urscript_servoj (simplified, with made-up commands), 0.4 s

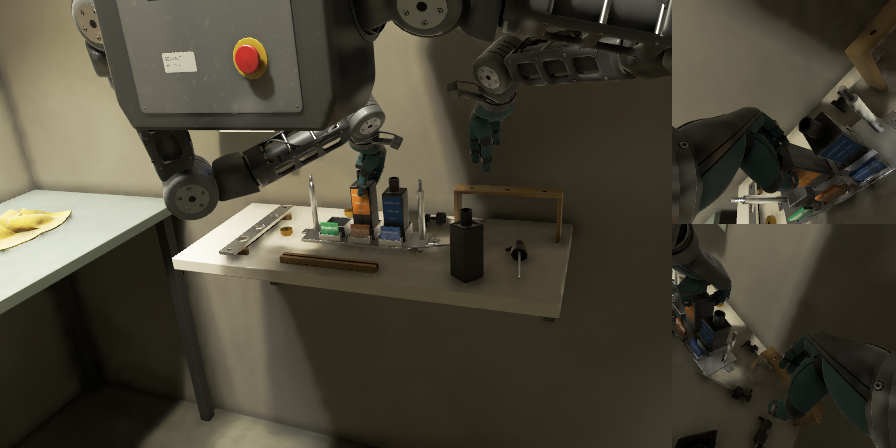R joints 28 76 -53 135 38 -54 46, 411 -237 199, -1 -1 -100, 94 34 -1, 52, tips 15 13 124, 24 80 125, 7 80 126, -10 40 66. L joints 12 4 -51 106 -28 -97 40, 436 23 126, 1 31 -95, -100 -2 -2, 41, tips 15 -18 124, 23 -74 125, 6 -74 125, -10 -44 55. Torso joints 623. Base. Camera -694 -448 545, 83 41 -38, 40 -91 -10
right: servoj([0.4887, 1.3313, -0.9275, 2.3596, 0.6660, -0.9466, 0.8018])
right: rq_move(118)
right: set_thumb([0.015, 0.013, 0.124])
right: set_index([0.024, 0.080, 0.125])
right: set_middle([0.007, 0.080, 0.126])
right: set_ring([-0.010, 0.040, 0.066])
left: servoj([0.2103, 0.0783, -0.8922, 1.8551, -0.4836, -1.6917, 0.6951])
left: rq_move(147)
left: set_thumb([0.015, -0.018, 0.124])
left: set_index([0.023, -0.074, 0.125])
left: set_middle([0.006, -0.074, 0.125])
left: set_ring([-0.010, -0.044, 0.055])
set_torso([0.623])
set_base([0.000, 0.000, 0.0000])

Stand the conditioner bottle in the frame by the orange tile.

right: rq_move(119)
right: set_thumb([0.015, 0.014, 0.124])
right: set_index([0.024, 0.081, 0.125])
left: servoj([0.2106, 0.0743, -0.8925, 1.8239, -0.4837, -1.6729, 0.7032])
left: rq_move(187)
left: set_thumb([0.016, -0.039, 0.120])
left: set_index([0.022, -0.064, 0.123])
left: set_middle([0.006, -0.065, 0.122])
left: set_ring([-0.010, -0.044, 0.056])
set_base([0.000, 0.000, 0.0003])
